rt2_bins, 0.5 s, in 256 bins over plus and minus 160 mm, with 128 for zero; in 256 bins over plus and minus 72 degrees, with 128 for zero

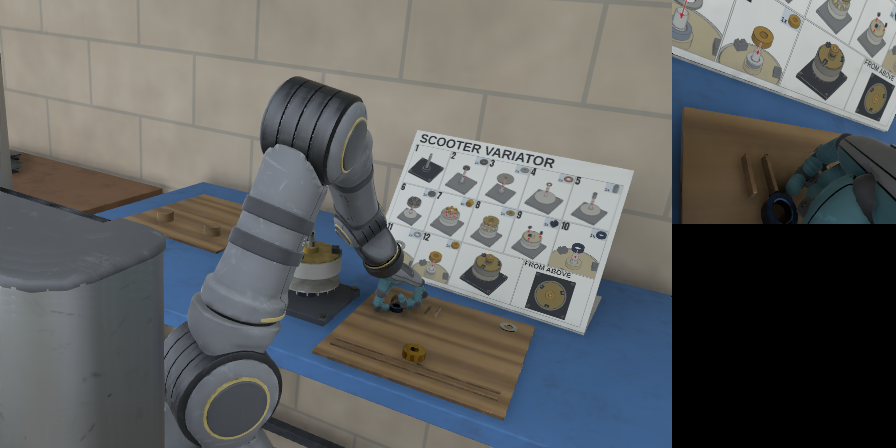R 518 -30 4, 12 13 -98, 72 -70 0, 19, tips 14 18 90, 14 62 91, 5 37 63. Base. Camera -340 -296 456, 86 40 -32, 45 -89 9

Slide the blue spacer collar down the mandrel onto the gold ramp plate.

0 128 128 128 128 128 128 220 128 132 128 128 122 128 128 128 128 128 128 128
